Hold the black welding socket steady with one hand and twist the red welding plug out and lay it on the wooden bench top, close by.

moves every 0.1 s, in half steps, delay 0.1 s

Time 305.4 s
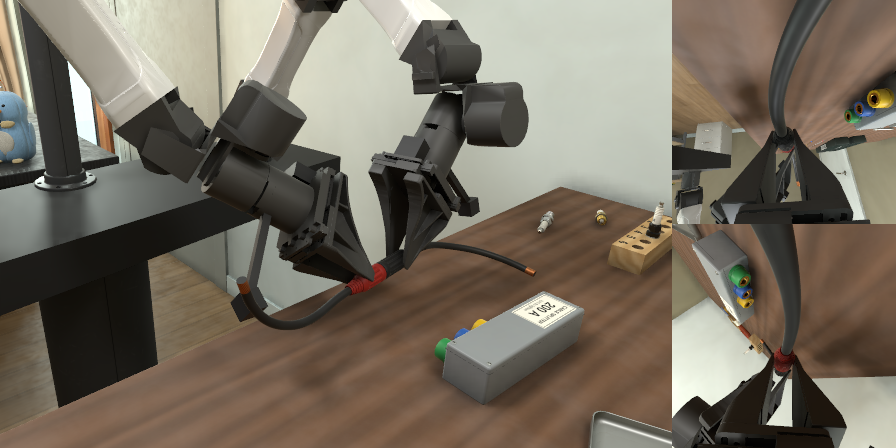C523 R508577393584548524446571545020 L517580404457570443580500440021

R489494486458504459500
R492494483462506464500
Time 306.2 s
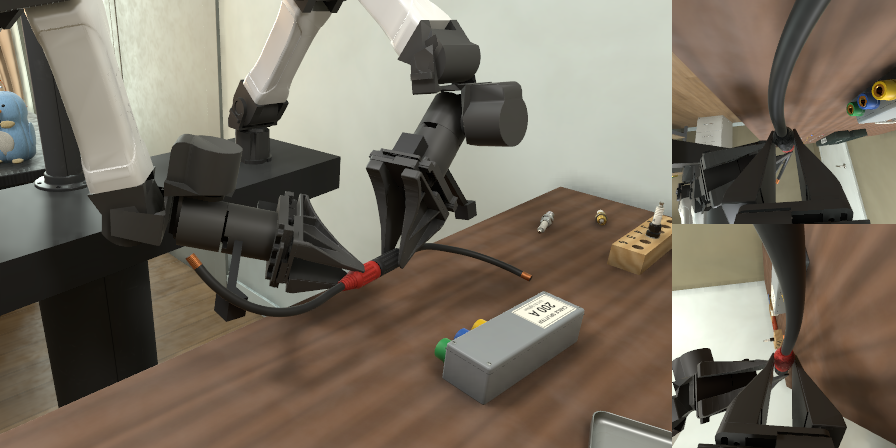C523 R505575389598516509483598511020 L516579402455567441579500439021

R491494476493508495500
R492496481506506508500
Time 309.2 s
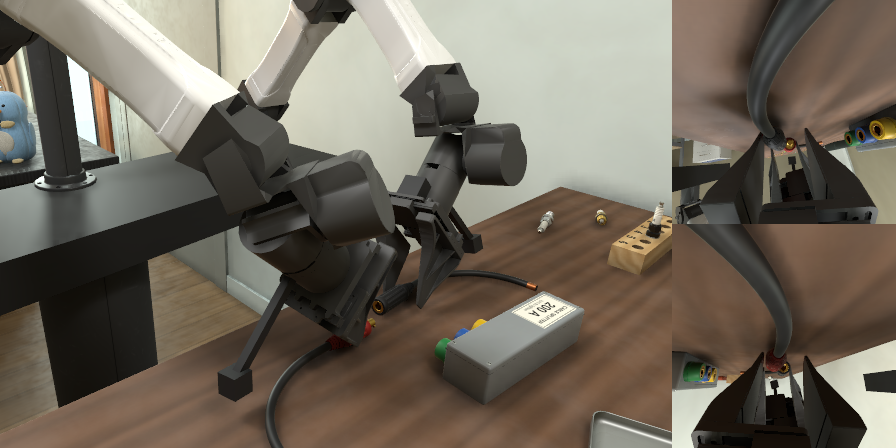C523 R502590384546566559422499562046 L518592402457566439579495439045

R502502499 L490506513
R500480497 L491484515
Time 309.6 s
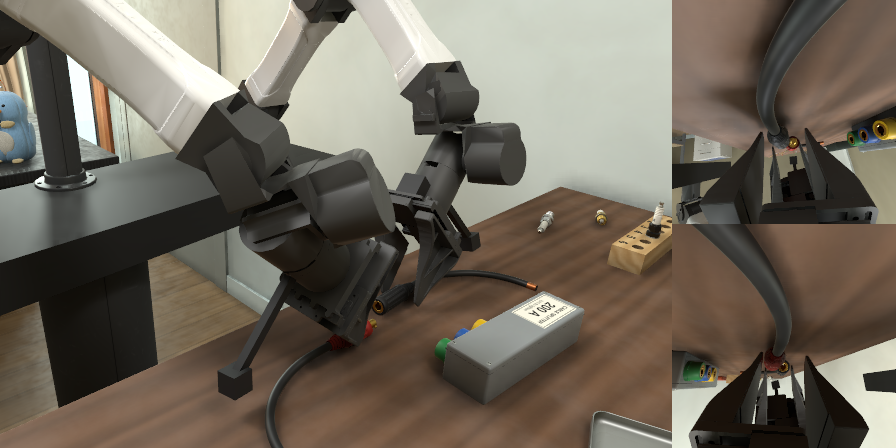C523 R502588384546566559422499562046 L518590403456567440579498439046

R480402478 L515400526
R472404468 L526402536
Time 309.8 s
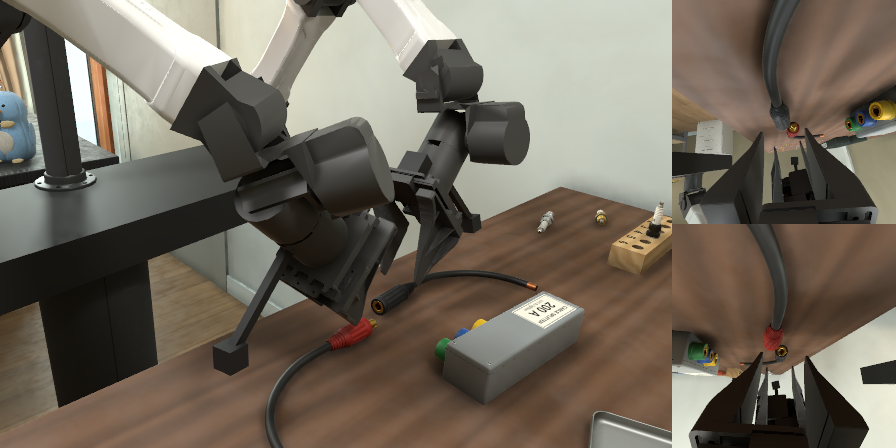C523 R501578382546566559422499562046 L519579405456567441579499439046

R470420465 L528422539
R477450475 L519452528
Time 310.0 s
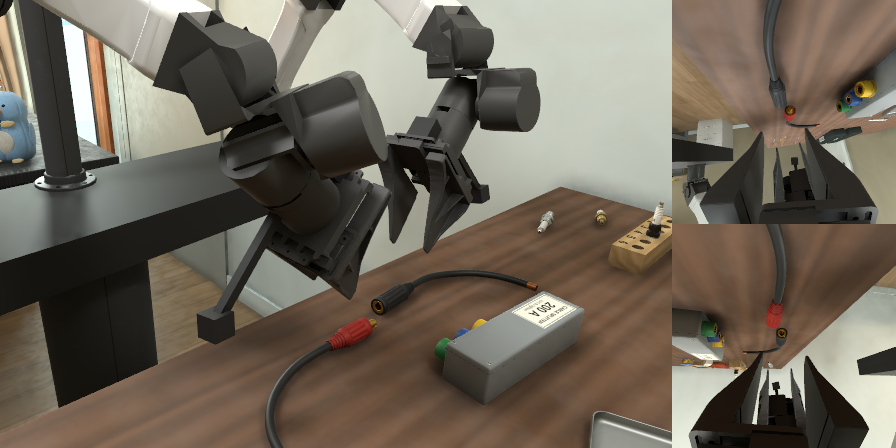C523 R498570379546567559422499562046 L522572409456568441579499439046

R489476489
hold
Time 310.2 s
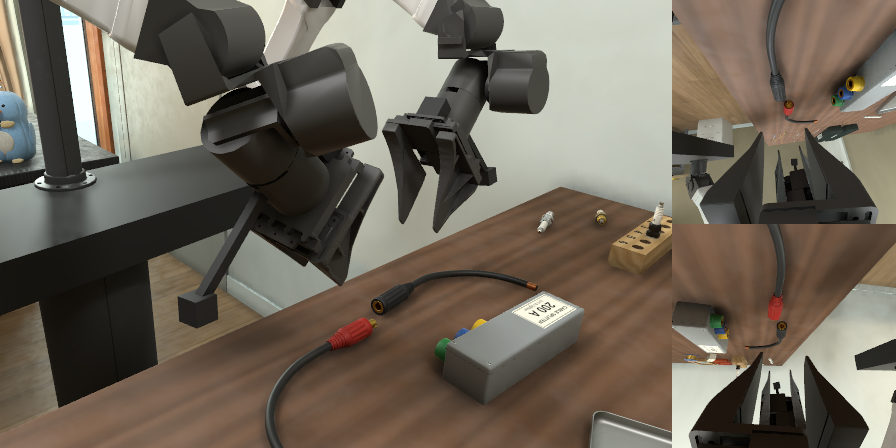C523 R496568377546567559422499562046 L523569410456568441579499439046

hold
L500496500
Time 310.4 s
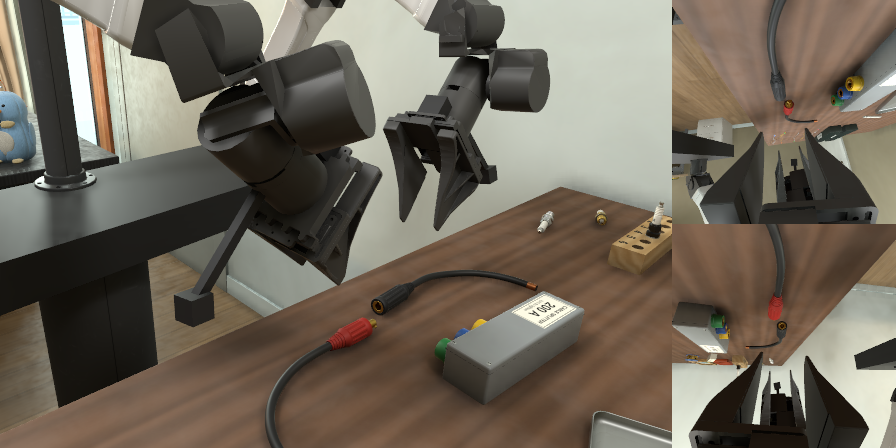C523 R496568377546567559422499562046 L523569410456568441579499439046

hold
hold
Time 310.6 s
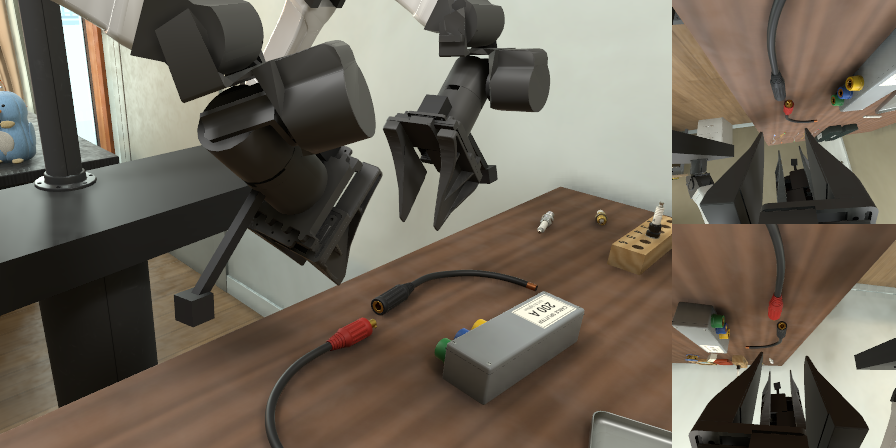C523 R496568377546567559422499562046 L523569411456568441579499439046

hold
hold
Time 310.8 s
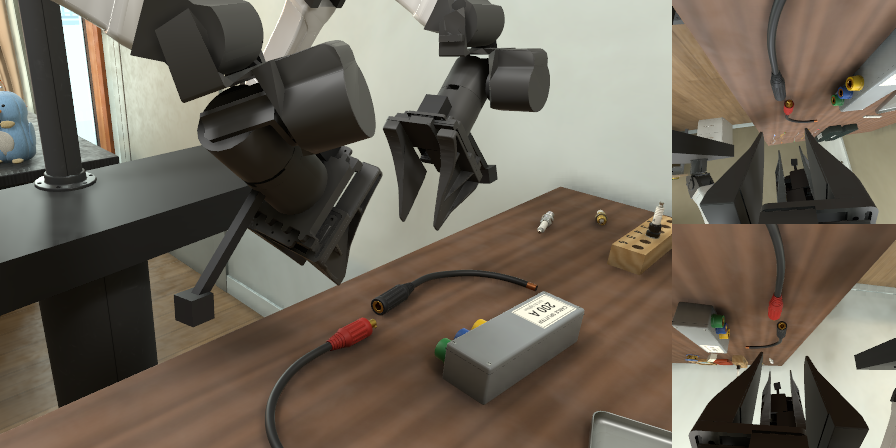C523 R496568377546567559422499562046 L523569411456568441579499439046

hold
hold
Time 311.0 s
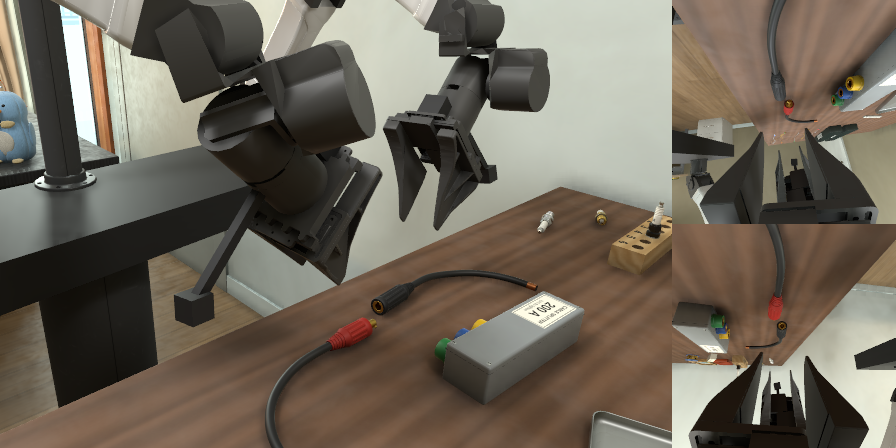C523 R496568377546567559422499562046 L523569411456568441579499439046

done
